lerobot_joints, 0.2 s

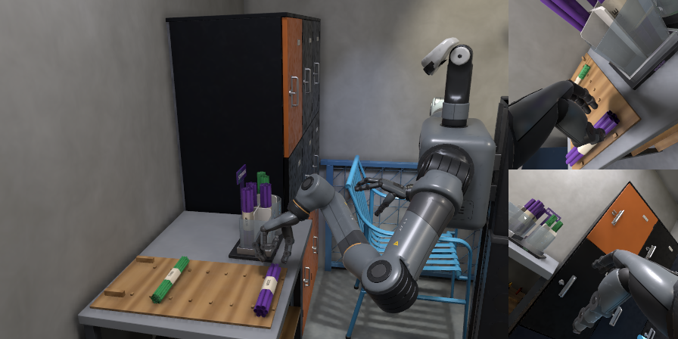R joints -20 102 -67 137 -89 -85 145, 292 -271 62, 78 1 -62, 62 0 78, 96, tips 17 -13 122, 29 106 123, 6 107 125, -18 107 121. L joints 17 55 -38 135 11 -100 56, 485 244 69, -1 32 -95, -99 -14 -3, 41, tips 17 -18 124, 26 -75 124, 6 -76 125, -13 -40 67. Torso joints 606. Base. Camera 136 1256 663, 35 -89 -30, -93 -36 -4
{"right_j1.pos": -19.7, "right_j2.pos": 101.7, "right_j3.pos": -67.5, "right_j4.pos": 137.0, "right_j5.pos": -89.0, "right_j6.pos": -85.2, "right_j7.pos": 145.5, "right_grip.pos": 100, "right_thumb_x.pos": 16.9, "right_thumb_y.pos": -12.7, "right_thumb_z.pos": 121.9, "right_index_x.pos": 29.1, "right_index_y.pos": 106.0, "right_index_z.pos": 123.5, "right_middle_x.pos": 5.6, "right_middle_y.pos": 107.0, "right_middle_z.pos": 124.6, "right_ring_x.pos": -18.0, "right_ring_y.pos": 106.8, "right_ring_z.pos": 121.1, "left_j1.pos": 17.1, "left_j2.pos": 55.3, "left_j3.pos": -37.9, "left_j4.pos": 134.8, "left_j5.pos": 11.2, "left_j6.pos": -99.8, "left_j7.pos": 56.5, "left_grip.pos": 42, "left_thumb_x.pos": 17.1, "left_thumb_y.pos": -18.2, "left_thumb_z.pos": 123.6, "left_index_x.pos": 26.1, "left_index_y.pos": -75.1, "left_index_z.pos": 124.5, "left_middle_x.pos": 5.6, "left_middle_y.pos": -75.8, "left_middle_z.pos": 124.8, "left_ring_x.pos": -13.1, "left_ring_y.pos": -40.4, "left_ring_z.pos": 66.6, "t1.pos": 605.9, "forward.pos": 0.0, "left.pos": 0.0, "turn_left.pos": 0.0}

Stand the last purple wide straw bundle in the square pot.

{"right_j1.pos": -19.7, "right_j2.pos": 101.7, "right_j3.pos": -67.5, "right_j4.pos": 137.0, "right_j5.pos": -89.0, "right_j6.pos": -85.2, "right_j7.pos": 145.5, "right_grip.pos": 100, "right_thumb_x.pos": 16.8, "right_thumb_y.pos": -12.7, "right_thumb_z.pos": 121.9, "right_index_x.pos": 29.1, "right_index_y.pos": 105.9, "right_index_z.pos": 123.5, "right_middle_x.pos": 5.6, "right_middle_y.pos": 107.0, "right_middle_z.pos": 124.6, "right_ring_x.pos": -18.0, "right_ring_y.pos": 106.8, "right_ring_z.pos": 121.1, "left_j1.pos": 16.2, "left_j2.pos": 54.5, "left_j3.pos": -40.6, "left_j4.pos": 132.6, "left_j5.pos": 8.2, "left_j6.pos": -98.0, "left_j7.pos": 57.7, "left_grip.pos": 42, "left_thumb_x.pos": 17.1, "left_thumb_y.pos": -18.0, "left_thumb_z.pos": 123.6, "left_index_x.pos": 25.8, "left_index_y.pos": -74.5, "left_index_z.pos": 124.5, "left_middle_x.pos": 5.6, "left_middle_y.pos": -75.2, "left_middle_z.pos": 124.7, "left_ring_x.pos": -13.2, "left_ring_y.pos": -40.4, "left_ring_z.pos": 66.7, "t1.pos": 605.9, "forward.pos": 0.0, "left.pos": 0.0, "turn_left.pos": 0.0}
